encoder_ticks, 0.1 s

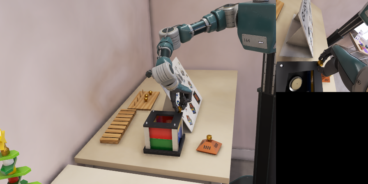R joints 78 17 -95 67 107 -107 -140, 496 -50 164, -1 1 -100, -98 -21 1, 19, tips 15 28 124, 24 62 125, 6 61 125, -10 40 66, -21 39 59. Torso joints 818. Base. Camera 1222 891 714, -45 -81 -36, -85 51 -9
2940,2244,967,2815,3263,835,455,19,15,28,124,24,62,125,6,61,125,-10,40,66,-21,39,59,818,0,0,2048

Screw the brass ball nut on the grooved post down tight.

2935,2254,976,2814,3273,849,500,2,17,50,117,22,51,122,6,51,121,-10,40,63,-21,40,57,818,0,0,2048
